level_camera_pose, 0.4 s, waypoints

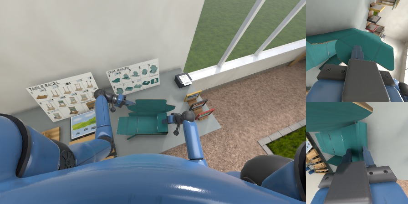R 96 809 304, -46 87 19, 89 46 8, 36. L -135 717 393, 86 50 -5, 50 -86 3, 0. Base. Camera 887, 0 86 50, 100 0 0
R524702326454587519589546508036 L466679348586550495550414503000 B500500500

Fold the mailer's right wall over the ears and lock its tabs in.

R522707327482594530598518504041
